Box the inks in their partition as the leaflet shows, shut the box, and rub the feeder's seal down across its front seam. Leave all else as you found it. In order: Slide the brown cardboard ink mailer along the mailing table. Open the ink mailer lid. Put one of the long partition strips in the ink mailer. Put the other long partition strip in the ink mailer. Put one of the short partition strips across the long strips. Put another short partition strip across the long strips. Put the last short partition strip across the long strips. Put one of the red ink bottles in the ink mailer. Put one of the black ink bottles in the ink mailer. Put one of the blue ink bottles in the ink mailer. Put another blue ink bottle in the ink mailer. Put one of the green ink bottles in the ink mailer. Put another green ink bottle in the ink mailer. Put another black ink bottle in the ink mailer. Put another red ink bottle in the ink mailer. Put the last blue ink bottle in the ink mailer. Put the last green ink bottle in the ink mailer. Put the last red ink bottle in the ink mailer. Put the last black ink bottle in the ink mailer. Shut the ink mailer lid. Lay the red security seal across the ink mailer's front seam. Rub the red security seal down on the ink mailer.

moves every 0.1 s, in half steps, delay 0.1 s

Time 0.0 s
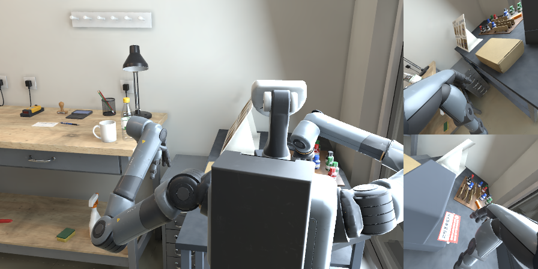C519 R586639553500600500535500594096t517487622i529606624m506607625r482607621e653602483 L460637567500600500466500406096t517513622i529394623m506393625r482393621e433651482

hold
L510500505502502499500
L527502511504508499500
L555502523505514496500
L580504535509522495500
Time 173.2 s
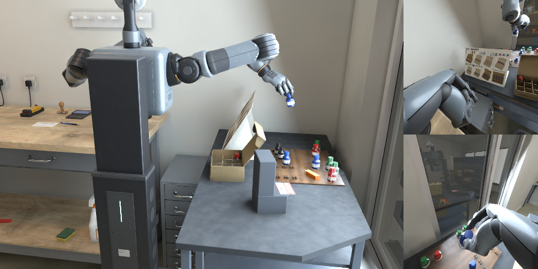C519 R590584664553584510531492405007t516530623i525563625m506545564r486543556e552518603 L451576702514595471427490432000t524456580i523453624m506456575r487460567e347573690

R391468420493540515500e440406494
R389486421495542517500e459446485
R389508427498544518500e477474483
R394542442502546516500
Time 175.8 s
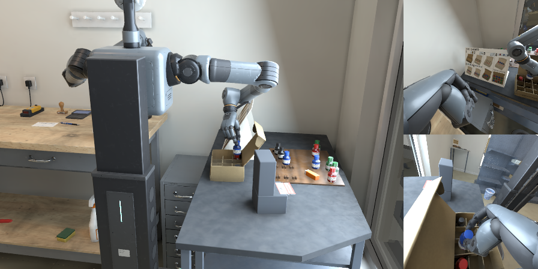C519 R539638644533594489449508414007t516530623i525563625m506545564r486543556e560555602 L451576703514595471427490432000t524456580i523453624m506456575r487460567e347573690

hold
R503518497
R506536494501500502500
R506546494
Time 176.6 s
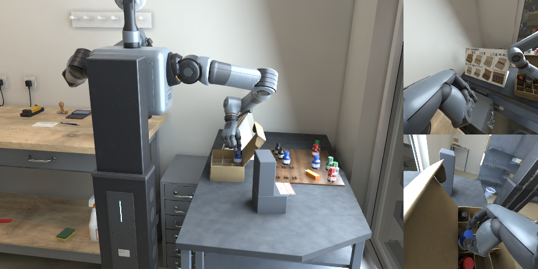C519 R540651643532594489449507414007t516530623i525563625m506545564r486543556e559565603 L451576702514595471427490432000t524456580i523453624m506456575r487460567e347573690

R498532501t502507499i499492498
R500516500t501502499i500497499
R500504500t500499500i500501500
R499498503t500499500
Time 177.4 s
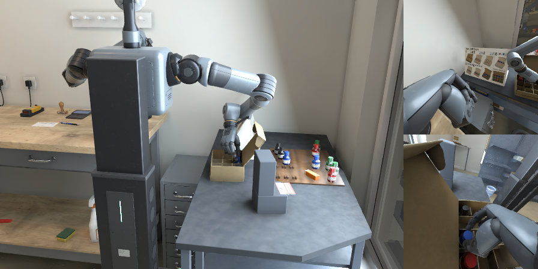C519 R539654644532594490449508414012t516527623i525566625m506545564r486543556e559565603 L451576703514595471427490432000t524456580i523453624m506456575r487460567e347573690

R518408521508496512500m500499507r500499505
R526390531512494517500t501495500m500499507r500499505
R534382537515494518500i500502500m500500506r500499506
R541378537515492518500m500500505r500499505
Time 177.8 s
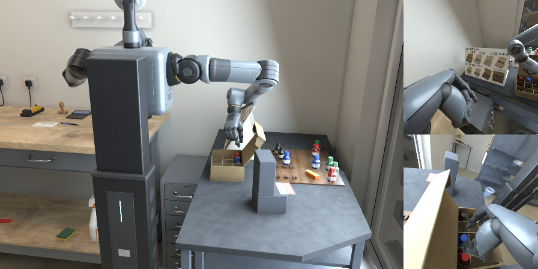C519 R544634649524597498451510413019t517521623i526571625m506543570r487541561e560544601 L451576703514595471427490432000t524456580i523453624m506456575r487460567e347573690

R546378533514488516500r500499504
R558392515506484506500
R571412492498480494500
R585450459489474481500r500500501
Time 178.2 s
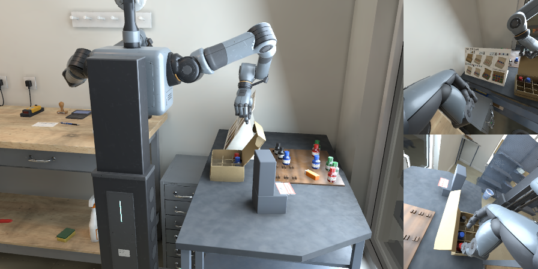C519 R557607654517598506461513409020t517521623i526572625m506543574r487540566e549512604 L451576703514595471427490432000t524456580i523453624m506456575r487460567e347573690

R595490434480472469500
R606526435478474468500
R614546449478478474500
R615562472483482483500
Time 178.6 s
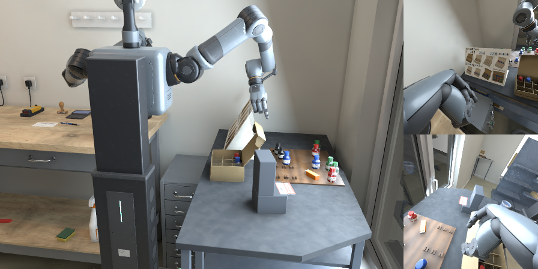C519 R576608643534594499480506402020t517521623i526572625m506543575r487540567e548510606 L451576702514595471427490432000t524456580i523453624m506456575r487460567e347573690

R615572489487486488500
R608574500492490494500e559662451
R599572505495494498500e539660467
R595574517498494501500
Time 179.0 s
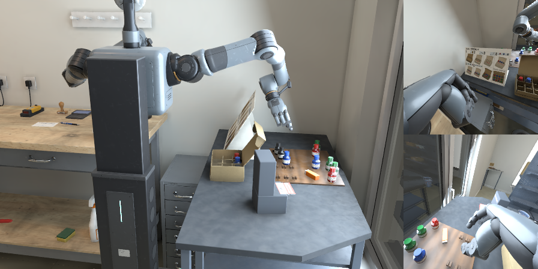C519 R600622641539592495490499401020t517521623i526572625m506543575r487540567e559540599 L451576703514595471427490432000t524456580i523453624m506456575r487460567e347573690

R600580520496496501500
R602584523495496504500
R598584525497494503500
R574572518496494501500
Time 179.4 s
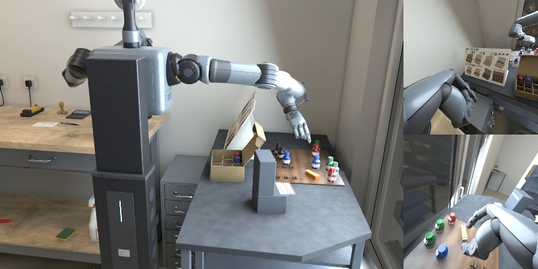C519 R622638645536593493492496400020t517521623i526572625m506543575r487540567e559564611 L451576702514595471427490432000t524456580i523453624m506456575r487460567e347572690

R542556511
R517536505499498498500
R503518501
hold
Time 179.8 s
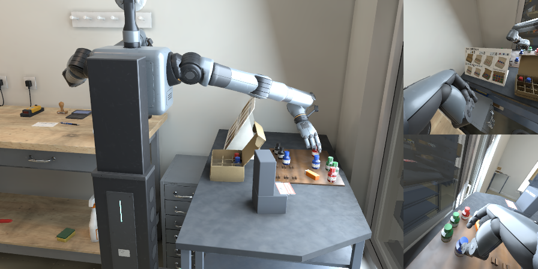C519 R631648647535593493495494400020t517521623i526572625m506543575r487540567e556571621 L451576703514595471427490432000t524456580i523453624m506456575r487460567e347572690

hold
hold
hold
hold
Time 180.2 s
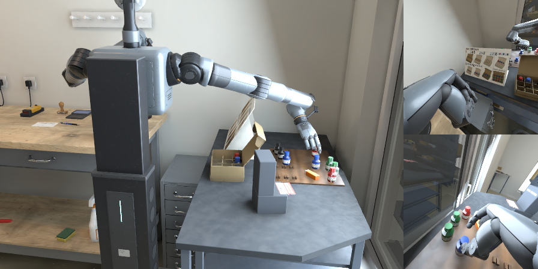C519 R631649647536593493495494400020t517521623i526572625m506543575r487540567e556571621 L451576703514595471427490432000t524456580i523453624m506456575r487460567e347572690

hold
hold
R501516502
R501532504
R501536504500498500500
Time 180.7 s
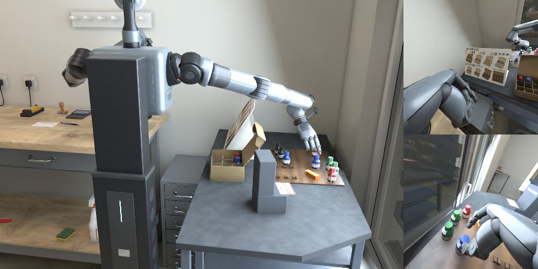C519 R631653647536593493495494400020t517521623i526572625m506543575r487540567e555573623 L451576702514595471427490432000t524456580i523453624m506456575r487460567e347572690

R501532502t500502500i500497500
R500520500t500505500i500495500
hold
Rt500504500i500495500
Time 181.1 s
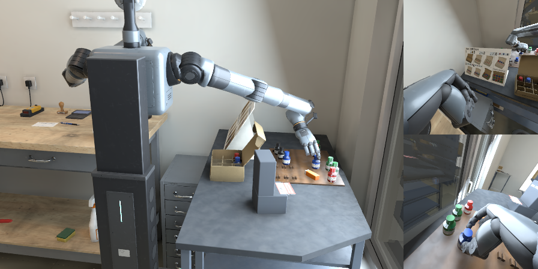C519 R631657647536593493496494400014t517525623i525567625m506543575r487540567e554575627 L451576703514595471427490432000t524456580i523453624m506456575r487460567e347572690

Rt500503500i500495500
Rt500503500i500495500
Rt500503500i500495500
Rt500501500i500499500
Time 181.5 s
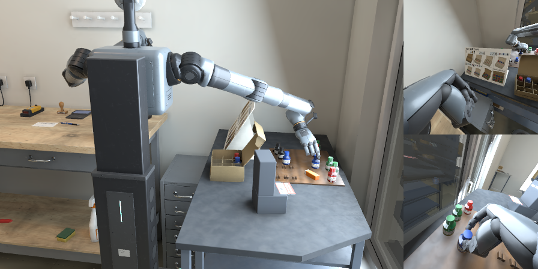C519 R631657647536593493496494400010t517527623i525563625m506543575r487540567e554575627 L451576703514595471427490432000t524456580i523453624m506456575r487460567e347572690

Rt500503499i500496498r500500499
Rt500507498i499492497m500500498r500500497
R500496500t501510498i499490497m500500497
R500478500m500500497r500500497
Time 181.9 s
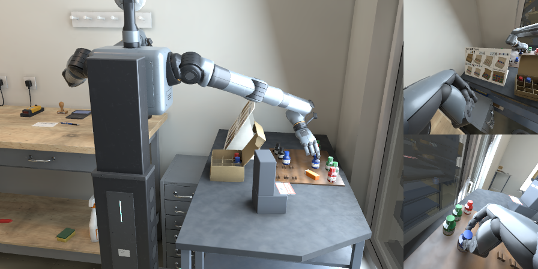C519 R631656647536593493496494400008t516528623i525561624m506543573r487540564e554575626 L451576703514595471427490432000t524456580i523453624m506456575r487460567e347572690

R499452498i499491497m500500497r500500497
R495418498t502510498m500500497r500500497
R488392496m500500497r500500497
R485374495
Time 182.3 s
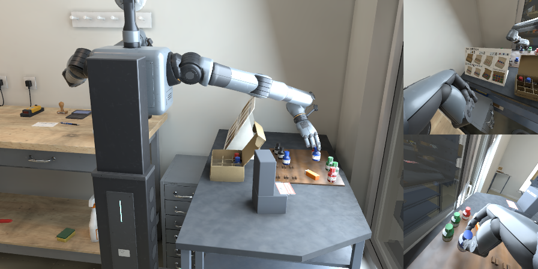C519 R630640647536593493496494400008t516528623i525561624m506543569r487540561e558565616 L451576703514595471427490432000t524456580i523453624m506456575r487460567e347572690

R484368497i499491497m500500497r500501497e514426450
R482366498
R476368498m500500497r500501498
R461374493
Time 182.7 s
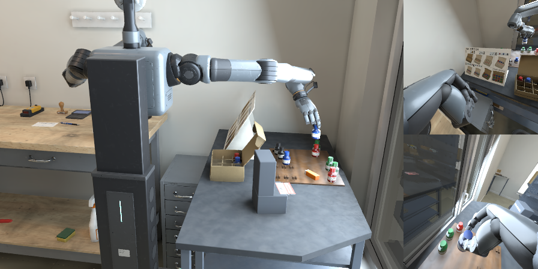C519 R625609646536593493496495400008t516528623i525561624m506544565r487542558e560548607 L451576703514595471427490432000t524456580i523453624m506456575r487460567e347573690

R445382488m500501498r500501499
R421400486500500500500
R400422487498498501500
R382450485
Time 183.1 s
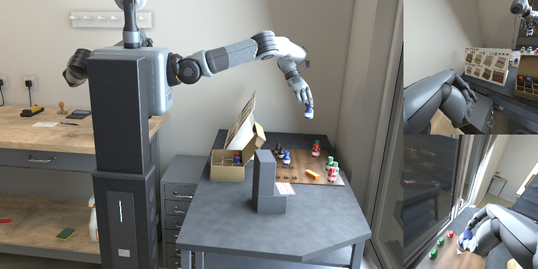C519 R607590643537592493497494400008t516528623i525561624m506545564r486542557e553519602 L451576702514595471427490432000t524456580i523453624m506456575r487460567e347573690

R372472480
R369488477
R370496474e458452470
R370502476501500504500e472476463
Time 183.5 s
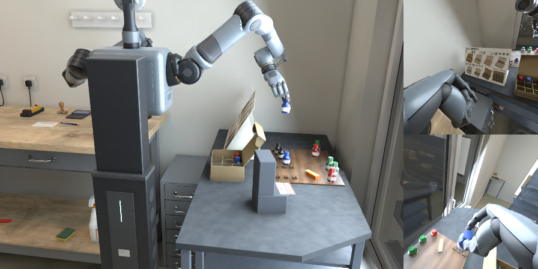C519 R579588639537593493498494400008t516528623i525561624m506545564r486542557e540501600 L451576703514595471427490432000t524456580i523453624m506456575r487460567e347573690

R369508479e488496462
R372526480501500502500e504508475
R379546481e518520498
R397574486t503510497e540540524
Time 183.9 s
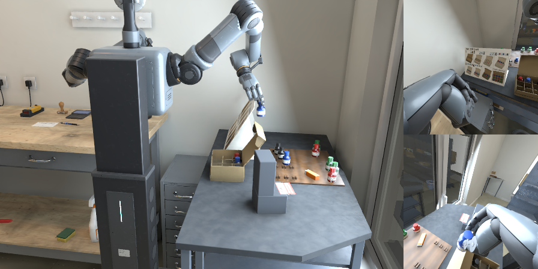C519 R552595634537593494498494400008t516528623i525561624m506545564r486542557e539501595 L451576702514595471427490432000t524456580i523453624m506456575r487460567e347573690

R419598488499500503500e565572540
R446616492e585618536
R466626495
R478624497503500501500
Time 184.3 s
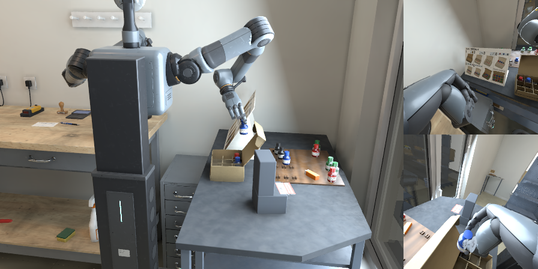C519 R542617633536593493498493400008t517528623i525561624m506545564r486542557e556526601 L451576703514595471427490432000t524456580i523453624m506456575r487460567e347572690

R480616497e533646503
R482588498
R488558502
R494530502
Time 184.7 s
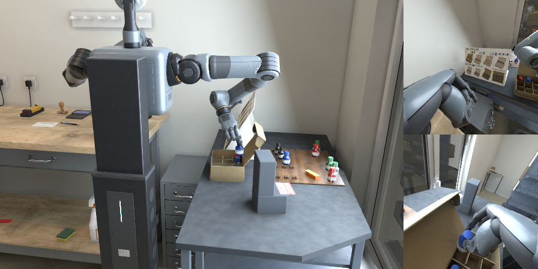C519 R539637632536593494498494400008t517528623i525561624m506545564r486542557e560550602 L451576702514595471427490432000t524456580i523453624m506456575r487460567e347572690

hold
hold
hold
hold
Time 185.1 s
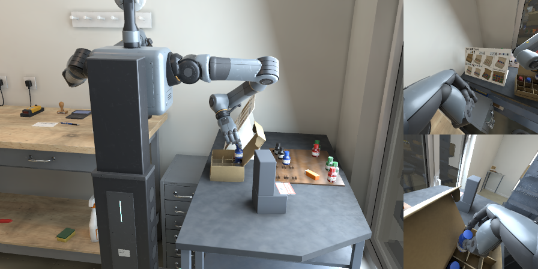C519 R539638632536593494499494400008t517528623i525561624m506545564r486542557e560551602 L451576702514595471427490432000t524456580i523453624m506456575r487460567e347573690

hold
R499518496503500503500
R500536494508500504500
R500546494505500502500
R499550498
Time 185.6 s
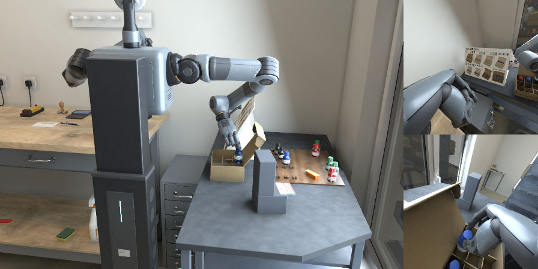C519 R539643631535594497499497400008t517528623i525561624m506545564r486542557e560554601 L451576703514595471427490432000t524456580i523453624m506456575r487460567e347573690

R498552501
R496550501
R496542499
R498530501t502508498i499493498
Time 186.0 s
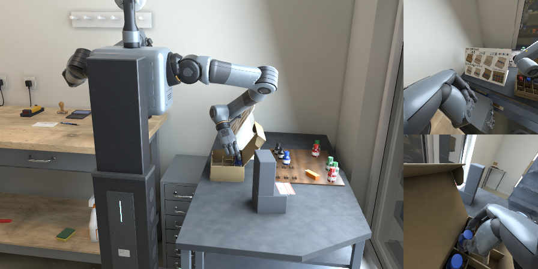C519 R539654631534594497499497400008t517528623i525561624m506545564r486542557e559563602 L451576703514595471427490432000t524456580i523453624m506456575r487460567e347573690

R500516500t501503500i500498500
R501504502t500499500i500501500
Rt500499500i500501500
R501494502t500498500i500501500
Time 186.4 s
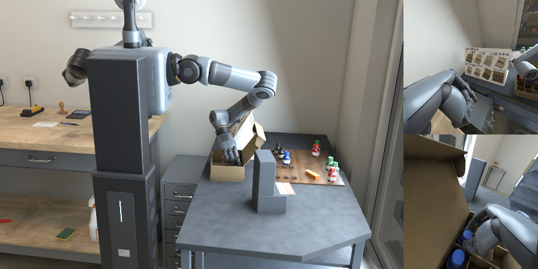C519 R539657632534594497499497400010t516527623i525563625m506545564r486542557e559565602 L451576702514595471427490432000t524456580i523453624m506456575r487460567e347573690

R500478500i500501500
R501458502
R508428504499498504500t500494500i501508500m500499503r500499503
R518400509498498507500t500495500m500500506r500499505
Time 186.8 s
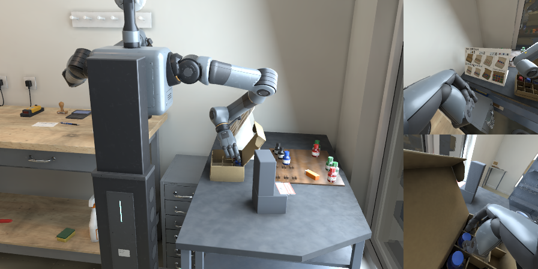C519 R539651632534594497499497400012t516525623i525564625m506544564r487542557e560557602 L451576703514595471427490432000t524456580i523453624m506456575r487460567e347573690

R527378511495496510500m500500506r500499505
R533368514494494513500m500500506r500499505
R543368519492490513500i500501500m500500505r500499505
R557376522489484517500m500500504
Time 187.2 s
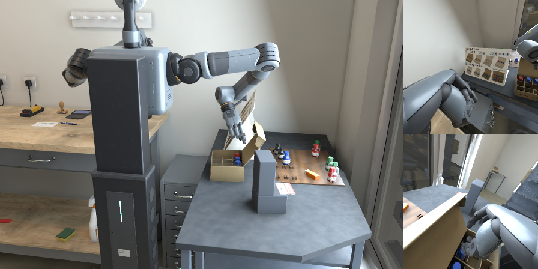C519 R545625635527596495503494400020t516521623i526571625m506544572r487541564e556525601 L451576703514595471427490432000t524456580i523453624m506456575r487460567e347573690

R585406531484470521500
R611444539479456524500
R627490542476446528500
R634528544475442526500
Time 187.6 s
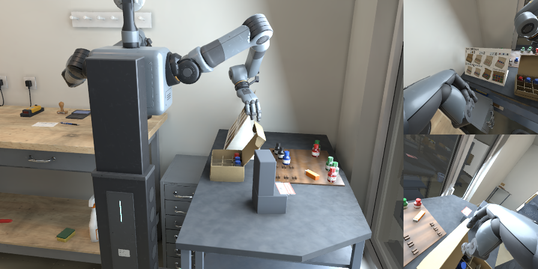C519 R567608643510598486536483408021t516520623i526572625m506544575r487540566e552517601 L451576702514595471427490432000t524456580i523453624m506456575r487460567e347573690

R634552537478442523500
R630562530483446519500
R626564521490452514500
R625564511496458512500
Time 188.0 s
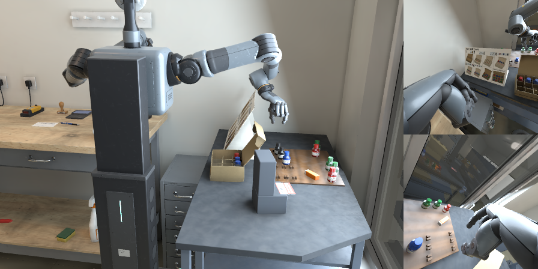C519 R595619650502597476570481431021t516520623i526572625m506544575r487540566e559536602 L451576703514595471427490432000t524456580i523453624m506456575r487460567e347573690

R627564499503466508500
R629566488510476505500
R630566477518486502500
R627566468523492500500
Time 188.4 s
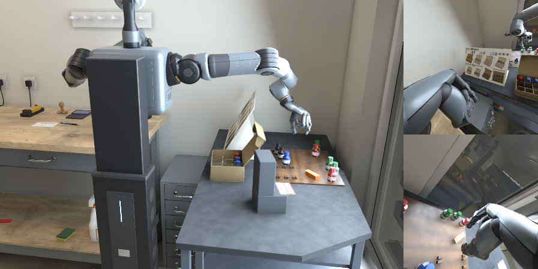C519 R622633648500598481583490445021t516520623i526572625m506544575r487540566e560547603 L451576703514595471427490432000t524456580i523453624m506456575r487460567e347573690

R621562463527496499500
R610558463525500500500
R579552472518500498500
R543546485511500496500
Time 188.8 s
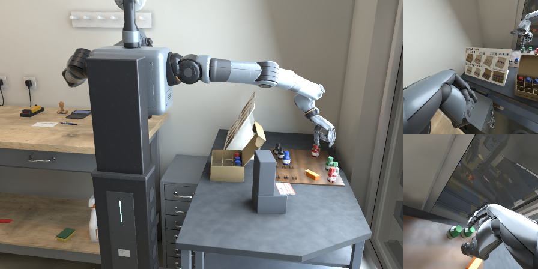C519 R643643642498600497583499445021t516520623i526572625m506544575r487540566e560560606 L451576702514595471427490432000t524456580i523453624m506456575r487460567e347573690

R517528494
R503512497
hold
R499502498500500500500
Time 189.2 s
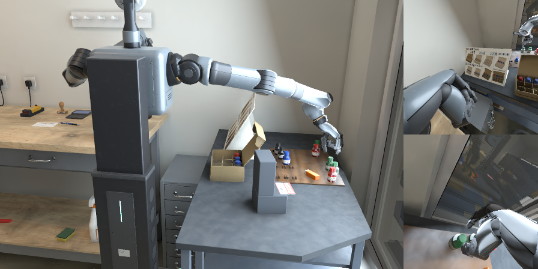C519 R647648641500600500583500445021t516520623i526572625m506544575r487540566e559563607 L451576703514595471427490432000t524456580i523453624m506456575r487460567e347573690

hold
hold
hold
hold
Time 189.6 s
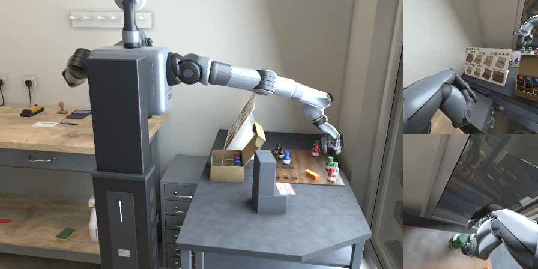C519 R647648641500600500583500445021t516520623i526572625m506544575r487540566e559564607 L451576703514595471427490432000t524456580i523453624m506456575r487460567e347573690

R496514501
R496530501
R496536501
R501532502t501503500i500497500
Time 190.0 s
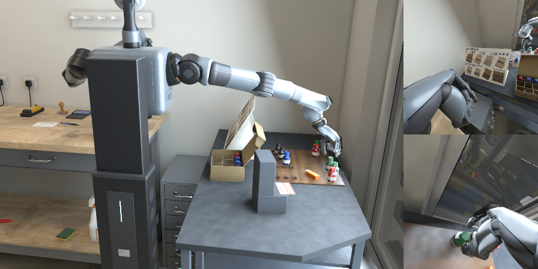C519 R646653641500600500583500445021t516520623i526572625m506544575r487540566e559567609 L451576702514595471427490432000t524456580i523453624m506456575r487460567e347573690

R500520500t500505500i499495500
Ri499495500
Rt500504500i500494500
Rt500503500i499494500
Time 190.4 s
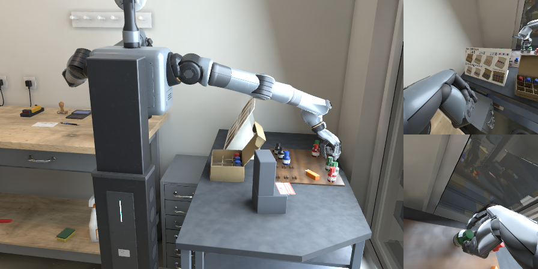C519 R646655642500600500583500445013t517525623i525566625m506544575r487540566e558569611 L451576703514595471427490432000t524456580i523453624m506456575r487460567e347573690

Rt500503500i499494500
Rt500503500i499494499
Rt500499500i500498499
Rt501504499i500495498m500500499
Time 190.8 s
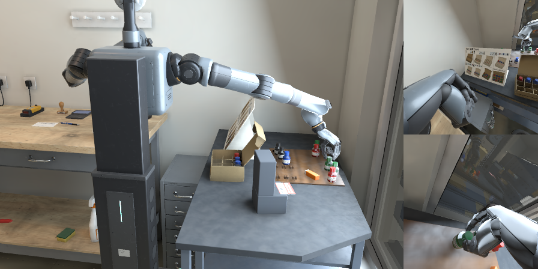C519 R646655641500600500583500445010t516526624i525561625m506544575r487540566e558569611 L451576703514595471427490432000t524456580i523453624m506456575r487460567e347573690

Rt501508498i499492497m500500497r500500497
R500496500t501511497i499490497
R500478500m500500497r500500497
R495454504t502510498m500500497r500500497
